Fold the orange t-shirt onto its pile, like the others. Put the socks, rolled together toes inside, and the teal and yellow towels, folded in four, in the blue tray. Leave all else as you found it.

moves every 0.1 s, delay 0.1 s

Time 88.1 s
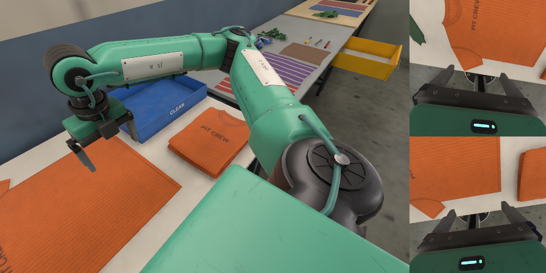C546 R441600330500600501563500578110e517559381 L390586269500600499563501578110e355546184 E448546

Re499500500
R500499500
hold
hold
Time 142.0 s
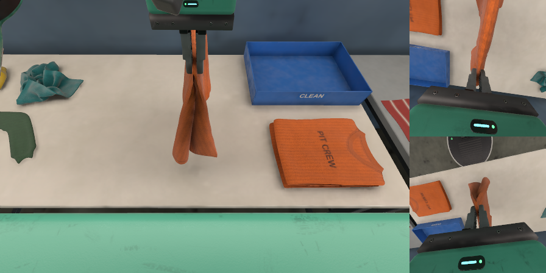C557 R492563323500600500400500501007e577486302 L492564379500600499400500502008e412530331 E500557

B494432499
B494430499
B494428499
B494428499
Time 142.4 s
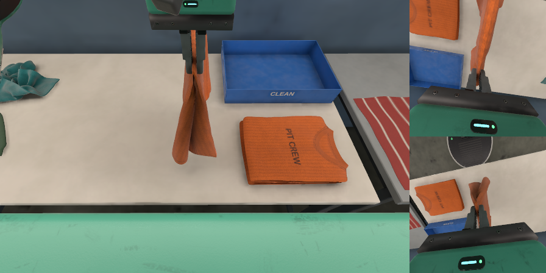C557 R492563323500600500400500501007e576486302 L492564379500600499400500502008e411530332 E500557

B494429499
B494431498
B495432498
B495435499
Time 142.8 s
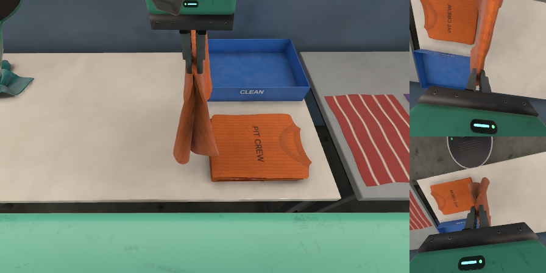C557 R492563323499600500400499501007e576486302 L492564379500600499400500502008e410530331 E500557

B495438500
B495442499
B495447499
B496453499
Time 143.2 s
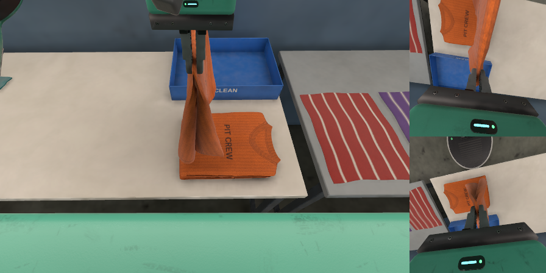C557 R492563323499600500400499501007e576486302 L492564379500600499400500502008e411530331 E500557

B497459499
B497465499
B497472500
B498479500
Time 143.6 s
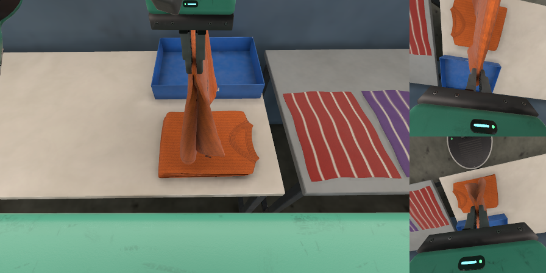C557 R491563323499600500400499501007e577486302 L492564379500600499400500502008e412530331 E500557

B499487500
B500494500
hold
hold
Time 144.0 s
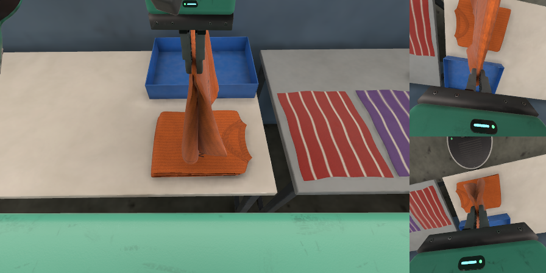C557 R491563323499600500400499501007e579486302 L492564379500600499400500502008e414530331 E500557

hold
hold
hold
hold
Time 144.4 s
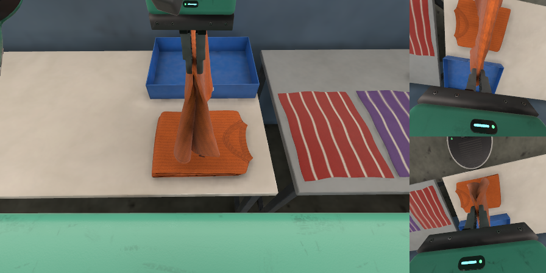C557 R492563323500600500400500501007e580486302 L492564379500600499400500502008e414530331 E500557

hold
hold
hold
hold
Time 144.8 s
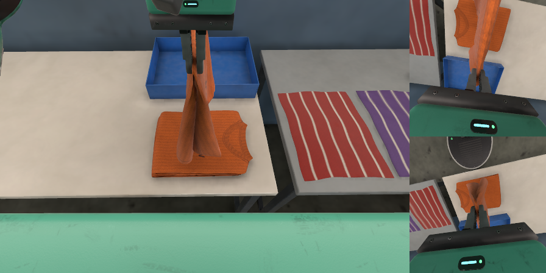C557 R492563323500600500400500501007e580486302 L492564379500600499400500502008e415530331 E500557

hold
hold
hold
hold
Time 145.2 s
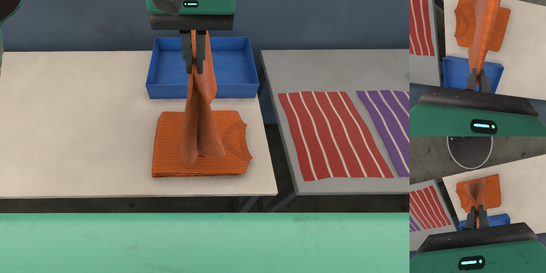C557 R492563323500600500400500501007e580486302 L492564379500600499400500502008e414530331 E500557

hold
hold
hold
hold
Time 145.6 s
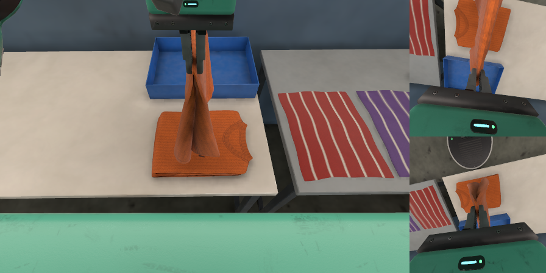C557 R492563323500600500400500501007e580486302 L492564379500600499400500502008e414530331 E500557

hold
hold
hold
hold
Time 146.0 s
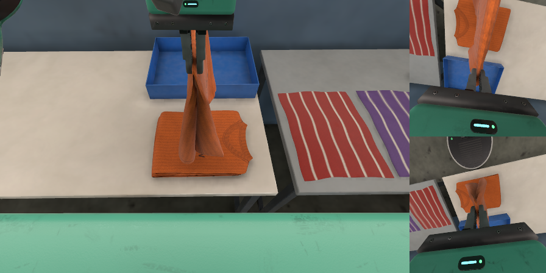C557 R492563323500600500400500501007e580486302 L492564379500600499400500502008e414530331 E500557

hold
hold
hold
hold
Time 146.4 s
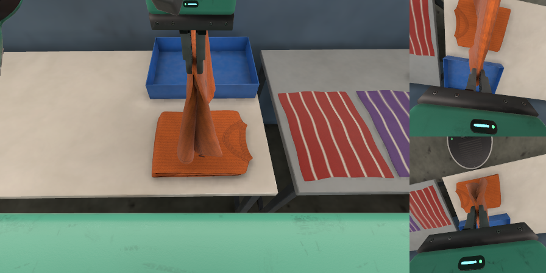C557 R492563323500600500400500501007e580486302 L492564379500600499400500502008e414530331 E500557

hold
hold
hold
hold
hold
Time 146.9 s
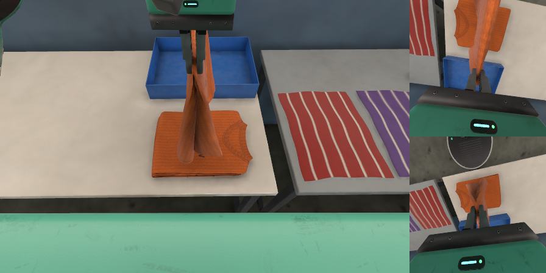C557 R492563323500600500400500501007e580486302 L492564379500600499400500502008e414530331 E500557

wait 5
R503499498 L503499498
R515500498 L515500498
R529501498 L529500498
R538501498 L538501498
